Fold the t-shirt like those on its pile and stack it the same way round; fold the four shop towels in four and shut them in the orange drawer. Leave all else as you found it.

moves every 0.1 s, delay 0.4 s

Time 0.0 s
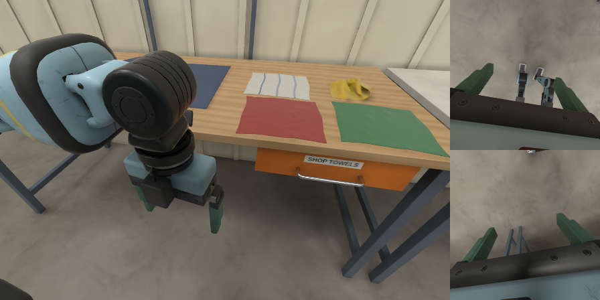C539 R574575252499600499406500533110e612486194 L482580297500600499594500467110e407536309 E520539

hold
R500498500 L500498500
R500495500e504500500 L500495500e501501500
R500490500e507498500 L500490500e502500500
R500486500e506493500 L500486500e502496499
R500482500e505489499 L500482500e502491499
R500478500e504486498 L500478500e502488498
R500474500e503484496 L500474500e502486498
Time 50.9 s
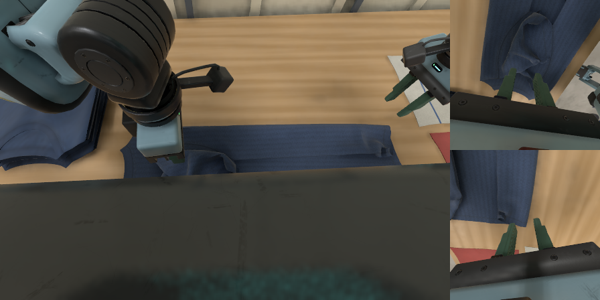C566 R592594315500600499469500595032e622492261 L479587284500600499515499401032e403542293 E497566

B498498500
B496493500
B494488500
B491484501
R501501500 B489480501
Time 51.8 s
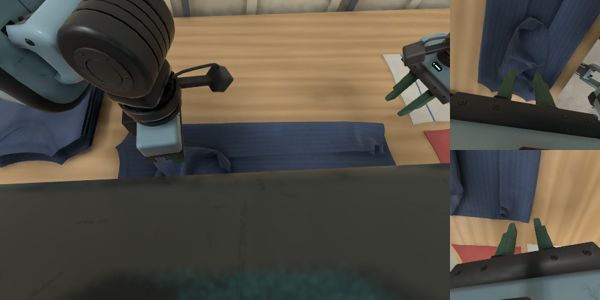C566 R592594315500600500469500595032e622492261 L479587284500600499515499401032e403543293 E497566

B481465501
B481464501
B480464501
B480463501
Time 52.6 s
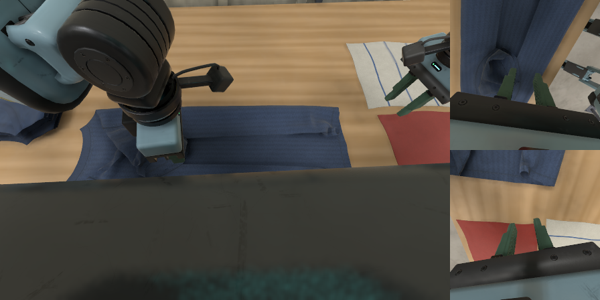C566 R592594315500600500469500595032e622492261 L479587284500600499515500401032e403543293 E497566

B484471501
B486474500
B488478500
B490482501
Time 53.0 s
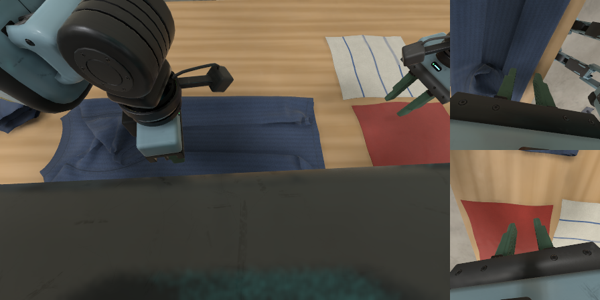C566 R592594315500600500469500595032e622492262 L479587284500600500515500401032e403543293 E497566

B492486501
B495490500
B497495500
hold
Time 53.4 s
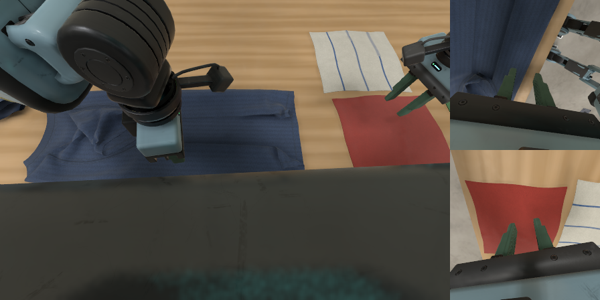C566 R592594315500600500468500595032e622492262 L479587284499600500515500401032e403543293 E497566

hold
hold
hold
hold
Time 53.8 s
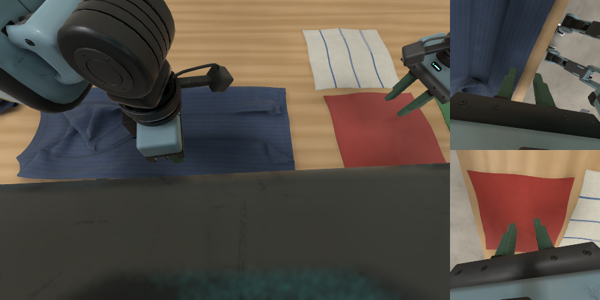C566 R592594315500600500468500595032e622492262 L479587284499600500515500401032e403543293 E497566

R495502503500496500504 L505502500500498500504
R489504506500492500500 L511505500500496500500
R484506509500488500500e497508514 L518508500500494500500
R481507512500484500500e498512516 L522510500500493500500
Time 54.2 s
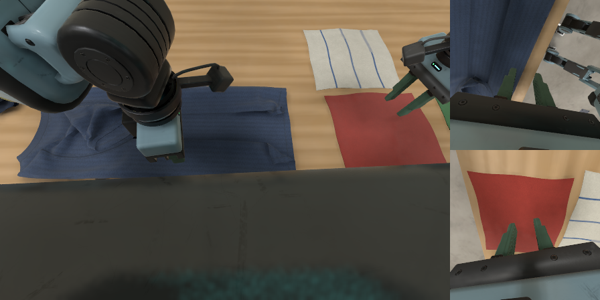C566 R592594315500600500469500595032e622492261 L479587284500600500515500401032e403543293 E497566

R479507512500483500500e495512518 L524511500500492500500
R478507512500483500500e494513519 L525511500500492500500
R477507513500482500500e495515519 L524511500500492500500
R478508513500482500500e496517518 L524511501500492499500
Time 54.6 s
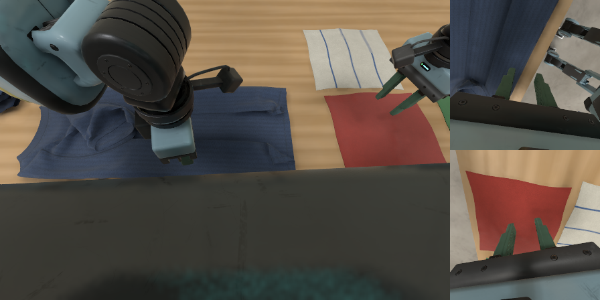C566 R589596317500600500461500592036e621494265 L482588285500600500519500402036e408544295 E497566

R478508512500483500500e495517517 L524511500500492499500
R478508513500483500500e494516517 L524510500501492500500
R478508512500483500500e493517517 L524510500501492500500
R478508512500483501500e492516516 L524510500500492499500
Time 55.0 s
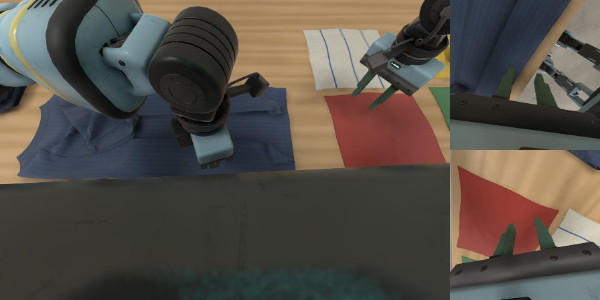C566 R578599323500600499435501576036e618500274 L494594285499600499532500405036e419546298 E497566

R478508512500483501500e491517516 L524511500500492499500
R477507513501483500500e490517516 L524510501500492500500
R478508512500483500500e489519516 L524511500500492500500
R478508512500482500500e489519515 L524511500500493500500
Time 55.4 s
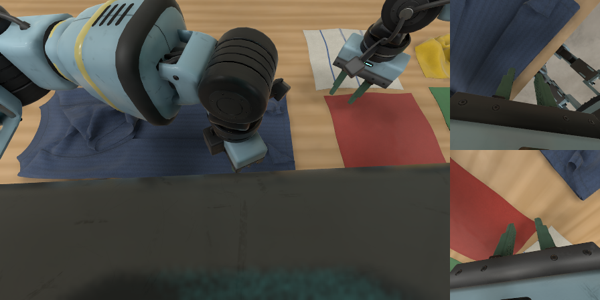C566 R569602328501600499418501557036e615507282 L505598285499600500544500410036e430549300 E497566

R478508512500482500500e488518514 L524511500500493500500
R478507513501483500500e485514514 L524510500500492499500
R478509512500483500500e482510514 L524511500500492499500
R478506513500483500500e481510513 L524509501501492500500e512501498
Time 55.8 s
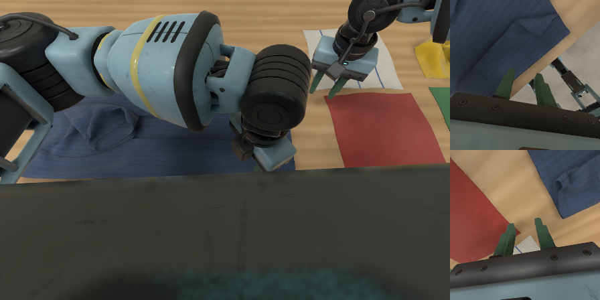C566 R559606333500600499406500533036e611515289 L515603285500600500554500416036e440552300 E497566

R478509511500483500500e487526512 L524512499500492500500e523508495
R478507512500483500500e494541509 L524510500500492500500
R482507509500486500500e498547505 L520508500500494500500
R489505506500491500500e499541502 L513506500501496500500
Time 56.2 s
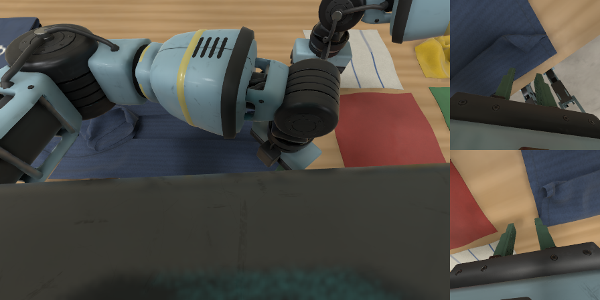C566 R549609339500600500400500507036e604522295 L526608285500600500564500423036e450554298 E497566

R495503503500495500500e500524500 L506504500
L502501500500499499500
hold
hold
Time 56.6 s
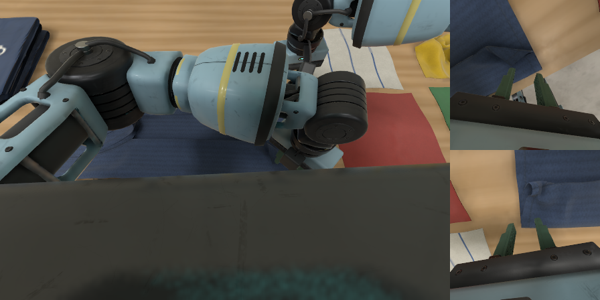C566 R540612343500600500402500482036e600537299 L536612285500600500572500431036e460557296 E497566

hold
hold
L500502500
R500501500 L500505500
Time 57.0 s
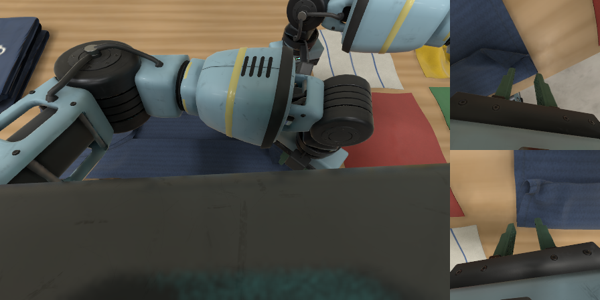C566 R539613344500600500402500478036e599543299 L538613285500600500574500432036e461557295 E497566

hold
L500501500
L500500500
hold
hold
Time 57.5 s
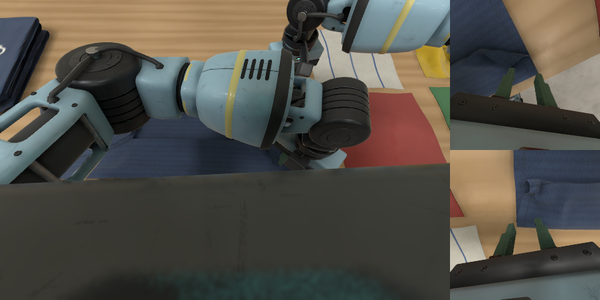C566 R539613344500600500402500478036e600543299 L538614285500600500574500432036e461558295 E497566

R500502500 L500501500
R501503500 L500503500
R501503500 L500503500
R501503500 L500503500
R500503499 L500503500
R500504499501500501500 L500503500
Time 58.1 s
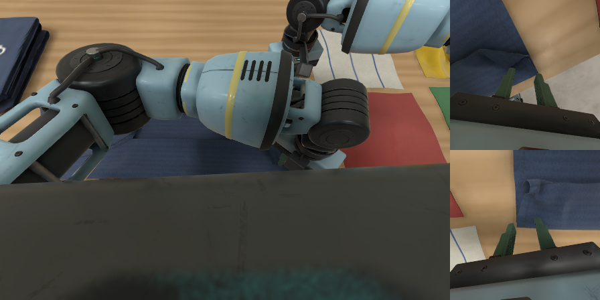C566 R539614344500600500402500478036e599543299 L538615285500600500574500432036e461558295 E497566

L500503500
L500503500
hold
hold
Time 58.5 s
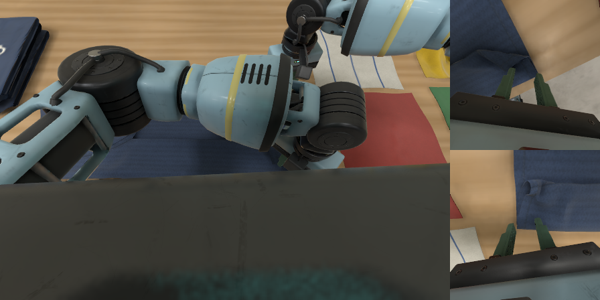C566 R539615344500600500402500478036e600543299 L538616285500600500574500432036e461559295 E497566

hold
R500501500500500499494 L499500501500500500494
R500502499
R500501499500500500500 L499500501
L499500501
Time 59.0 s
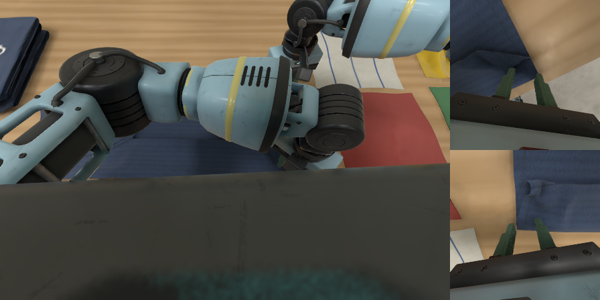C566 R539615344499600501402499478036e600544299 L538617285500600500574500432036e461559295 E497566

R500500500
hold
hold
hold
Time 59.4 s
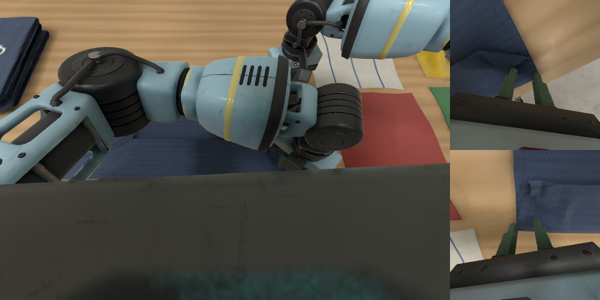C566 R539616344500600501402500478030e600544299 L537617285500600500574500432030e461559295 E497566

hold
R505494499500500500506e503491499
R511486499e507481497
R519477498e512473494
R525473496499500500500e520474488
R528470495
R528470495
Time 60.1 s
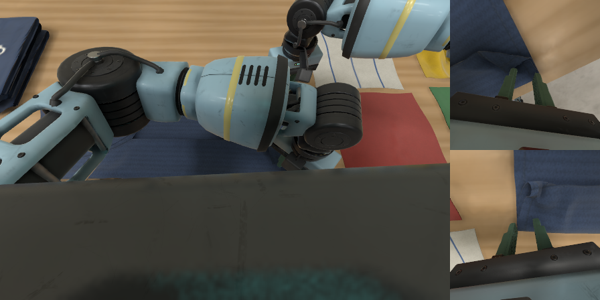C566 R540615343500600501402500478031e601542299 L537617286500600500574500432030e461559295 E497566

R527469495
R526471495499501500500
R522477496
R516484498e510497491
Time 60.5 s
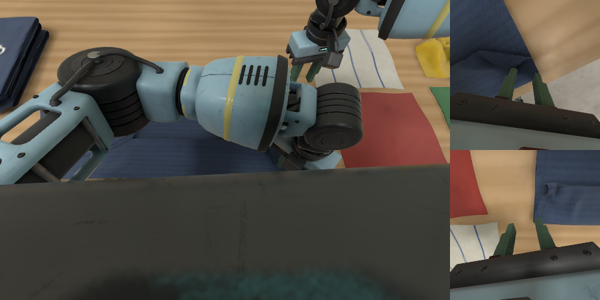C566 R550604342500600500402500478036e608532294 L537617285500600500574500432030e461559295 E497566

R508491499
hold
hold
hold
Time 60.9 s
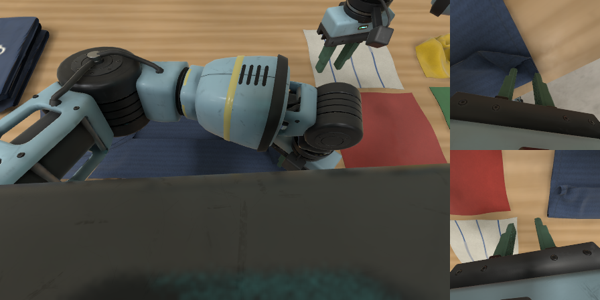C566 R561591340500600500402500479036e616526288 L537617286500600500574500432030e461559295 E497566

hold
hold
R500500500
R501499499500501500500
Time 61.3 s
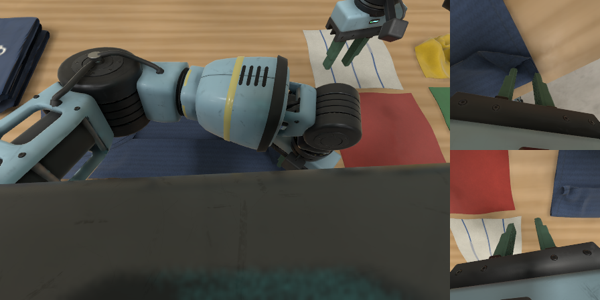C566 R563589340500600499402500479036e618527287 L537617286500600500574500432030e461560295 E497566

R502499498499502501500
R504498497499503502500e504496496
R505497496499504502500e505494495
R505496494498505503500e506493493
R506496493498507504500e507492491 Le500497500
R507495493498508504500e508490489
R508495491497509505500e509494489
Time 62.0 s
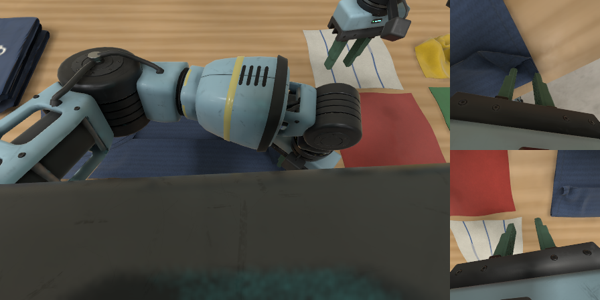C566 R564589339499600498402498481036e619526286 L537617286500600500574500432030e461559295 E497566

R508492490497510506500e511493486
R508492489497511507500e511491485
R508493488496513508500e512492483
R507491488495514510500e512490481
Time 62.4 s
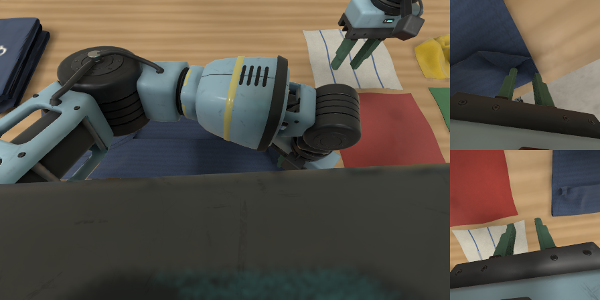C566 R567587336493600496401493491036e622522282 L537617286500600500574500432030e461559295 E497566

R506492487495515511500e513494480
R505490487495516511500e513495479
R504489487494518513500e513495477
R502487488494519515500e513497476
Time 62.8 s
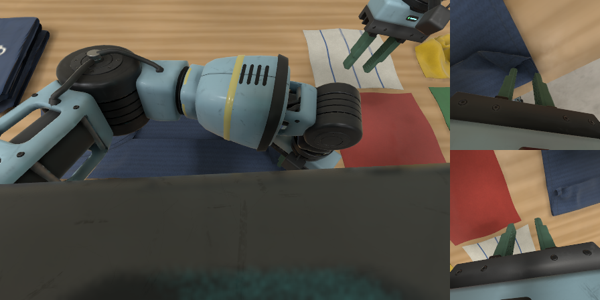C566 R570584332482598493402482509036e627519275 L537617286500600500574500432030e461559295 E497566

R500487488493519516500e514501475
R498486489492520518500e514503474
R497484491492521519500e513505474
R496483492491521521500e513509474
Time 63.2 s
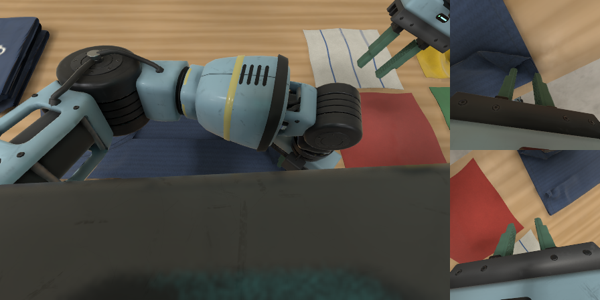C566 R572579326463592492412468535036e633516265 L537617286500600500574500432030e461559295 E497566

R495482494490520522500e512512475
R495481496489520523500e511515476
R497482498489519524500e510519478
R498483499490516523500e509522480
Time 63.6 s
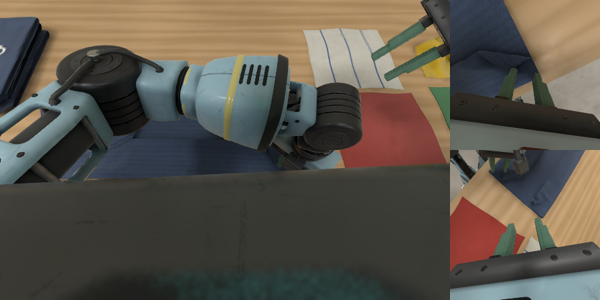C566 R572573321438578498438453563036e639517254 L537617286500600500574500432030e461559295 E497566

R500487500491514521500e507524483
R502492501493511518500e506528484
R503498501496507515500e503529490
R503506500498503511500e502531493
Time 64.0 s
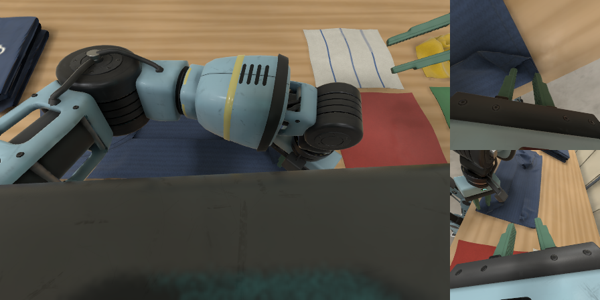C566 R570564320416553509479451584036e644523243 L537617286500600500574500432030e461559295 E497566

R502512499501499506500e500533497 Le500501501
R500518498505496502500e498535502
R496522499508493499500e496535506
R492528499508491496500e494533510
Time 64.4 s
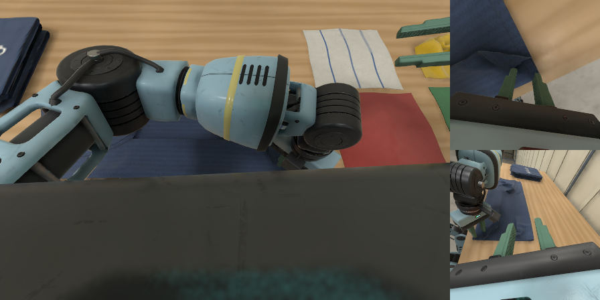C566 R571561320407530520506459591036e647536237 L537617286500600500574500432030e461559295 E497566

R489530500509490494500e492530514
R485530501509489493500e490528518
R482529501509487492500e488525523
R479528502509486491500e487522525
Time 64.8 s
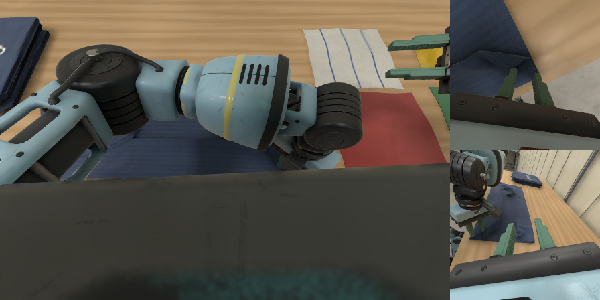C566 R571568320404524517504454589036e646550237 L537617286500600500574500432030e461559295 E497566

R477526503509486491500e485518528 L500500500
R475524504509485490500e484514530
R475522505510485489500e482511532
R476521506510485488500e481507532
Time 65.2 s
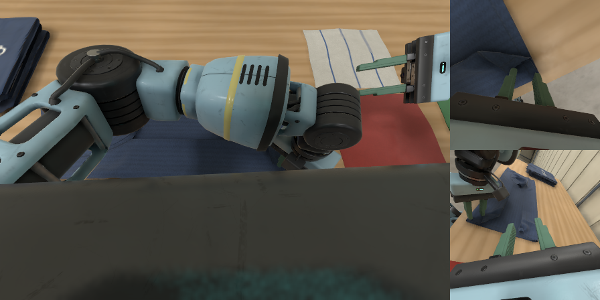C566 R565579320405530506487444582036e642563245 L537617286500600500574500432030e461559295 E497566

R477518507510485487500e481503532
R478516507510484487500e480500532
R480514508510485487500e480496531
R483511509510486486500e480492530
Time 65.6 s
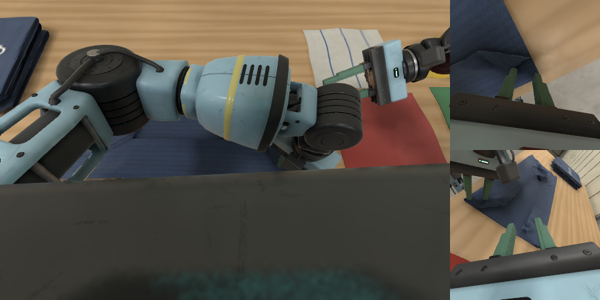C566 R554591321412546489458436564036e634569258 L537617285500600500574500432030e461559295 E497566

R486510510510486485500e480491529
R488507512511486485500e480488527
R490505513510487485500e480486525
R492502513510488486500e481485523
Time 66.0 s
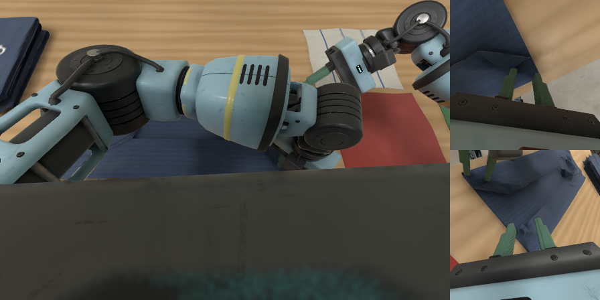C566 R544599325426564478434438542036e625570272 L537617286500600500574500432030e461559295 E497566

R494501513510489486500e482485520
R497498514510490486500e483484518
R498496514509492486500e483482517
R499496514508492487500e484484514
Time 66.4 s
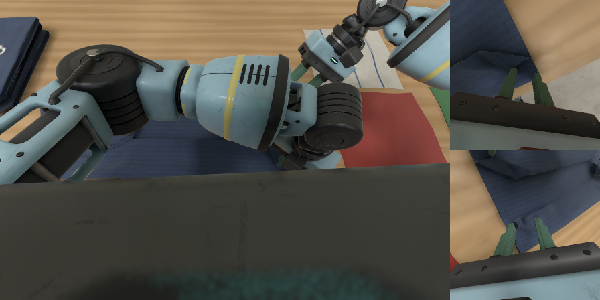C566 R538602330448582476415451517036e616565284 L537617286500600500574500432030e461559295 E497566

R500494514508493488500e486485512
R500494513508494489500e488486510
R500494511507495490500e489486509
R501493510506495491500
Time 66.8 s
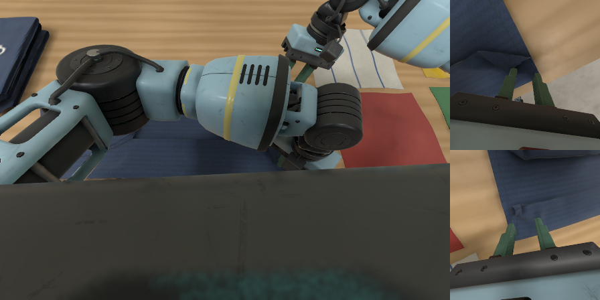C566 R536602335470594483405469497036e609557292 L537617285500600500574500432030e461559295 E497566

R501494509505496492500
R502494508504497494500
R501495507503498495500
R501496505503499496500
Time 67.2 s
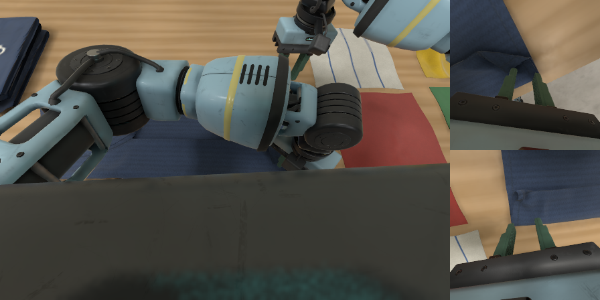C566 R536600341488599492402487485036e603551297 L537617286500600500574500432030e461559295 E497566

R500498502502499498500
R500499501
hold
hold
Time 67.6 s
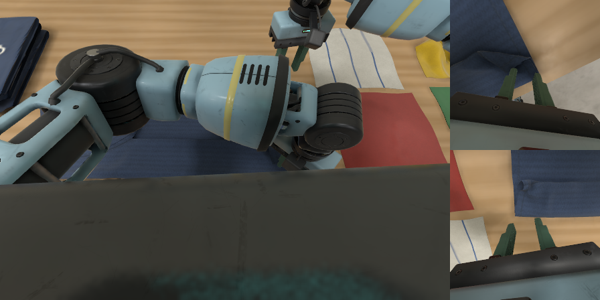C566 R537597345498600498402498479036e599547299 L537617285500600500574500432030e461559295 E497566

R500501500 L500500500500500500506
R500507499
R500515499 L500501500
R500524499 L500502499
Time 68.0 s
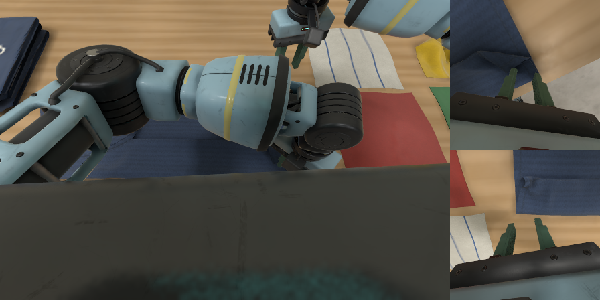C566 R537596345500600500402500478036e599547300 L537617285500600500574500432030e461559295 E497566

R500531499 L501503499
R500533499e498511499 L501503499500500501500
R500532499 L501503499
R500526500 L500503499
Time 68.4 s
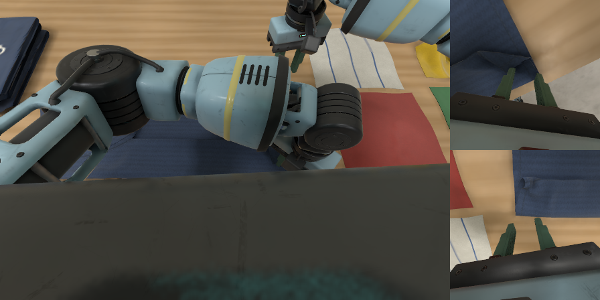C566 R537601345500600500402500478036e599548299 L537617285500600500574500432036e461559295 E497566

R500520500 L500503499
R499509500
R500503500500500499500
hold
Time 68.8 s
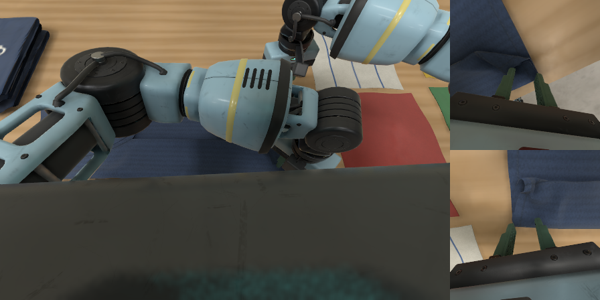C566 R537615345500600500402500478036e598554299 L537619285499600500574500432036e461559295 E497566

hold
hold
hold
R500501500 L500501500
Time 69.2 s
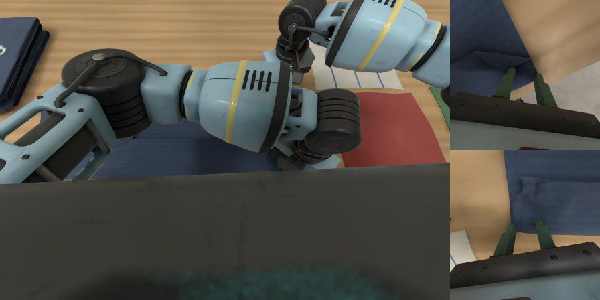C566 R537619345500600500402500478036e597557299 L537619285499600500574500432036e461560295 E497566

R500503500 L500503500
R500504500 L500503500
R500504500 L500503500
R500504500 L500503500
R500504500 L500503500
L500503500
hold
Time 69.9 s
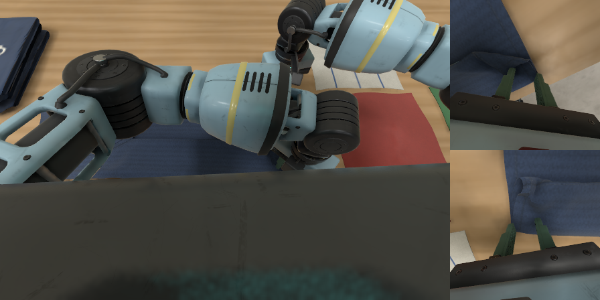C566 R537620345500600500402500478036e597557299 L537620285499600500574500432036e462560295 E497566

hold
R500504500 L500503500
hold
L500502500
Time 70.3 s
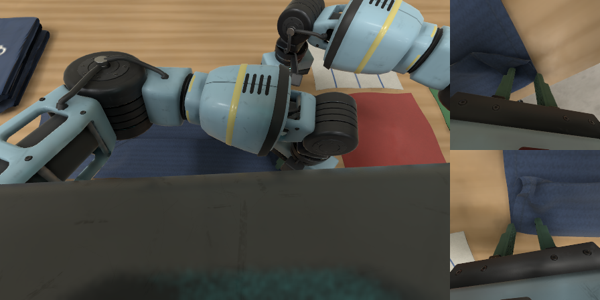C566 R537620345500600500402500478036e597557299 L537621285500600500574501432036e462561295 E497566

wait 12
R500504500500500500492 L500502500499500500491
L500503501
R499503499500500500490 L499503501500500500490
R498504499500500500494 L498502502500500500495
R497504499500500500490 L498503503500500500496
R497504499 L497503503
R498504499500500500495 L497503503499500500491
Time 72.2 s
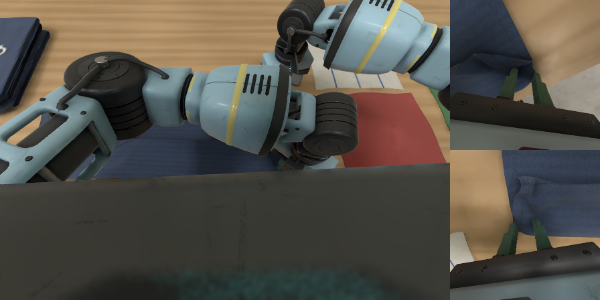C566 R536620345500600500402500478028e597557299 L537621285499600500574501432027e462561295 E497566

R497504499 L497503503
R497504499500500500496 L497503503500499500497
R496504499 L497503503
R496504499500500500495 L497503503500500500495
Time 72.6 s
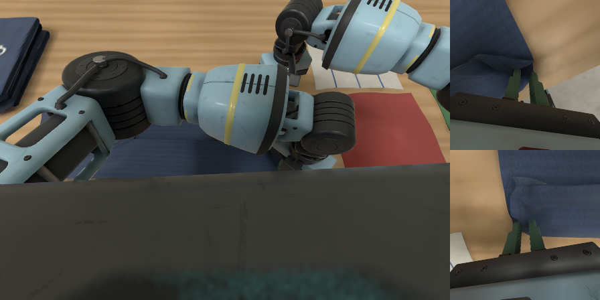C566 R535621345500600500402500478015e597557299 L537621286499600501574501432017e461561295 E497566

R496503498 L497503503
R497504498 L497502503
R498504499
L498503502
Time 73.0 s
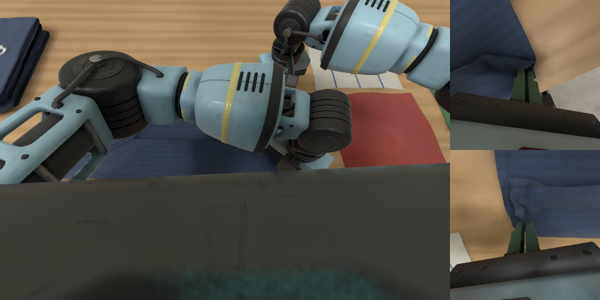C566 R534621345500600500402500478005e596558299 L536621287500600500574500433003e460561295 E497566

hold
L499503502
hold
hold
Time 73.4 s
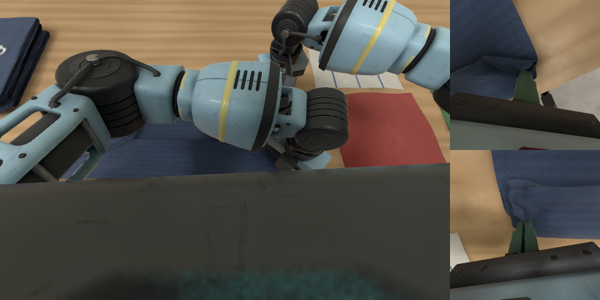C566 R533621344500600501402500478002e595558299 L535621287500600500574500432000e459561295 E497566

L499493501500500500520
L499486501500499500540
L499487501500493500540
L499492500500487500530
L499496500500484500500
L498498500499483500500
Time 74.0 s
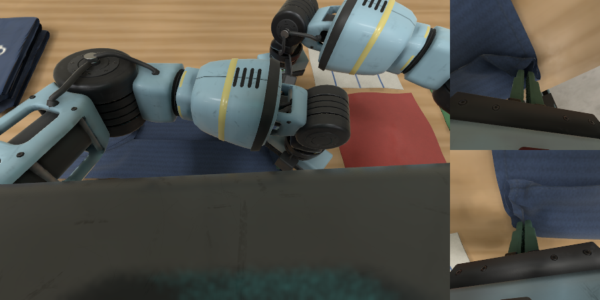C566 R533620344500600501402500478002e595558299 L535619287500600500574500432013e459560296 E497566

L497498499499483500500
L497498499500483500500
L497499499500484500500
L496500499500484500500e497500501
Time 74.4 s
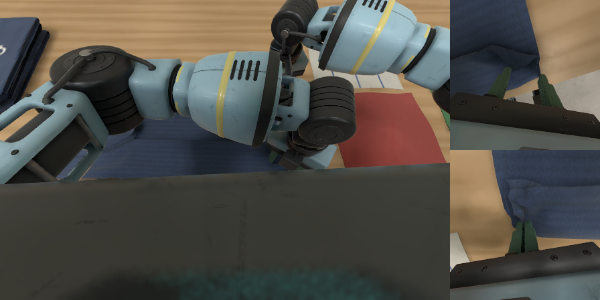C566 R533620344500600501402500478002e595558299 L534615287500600500585500448050e458559296 E497566

L496500499500483500500
L496499498500484500500
L496500499500487500500
L497500500500490500500
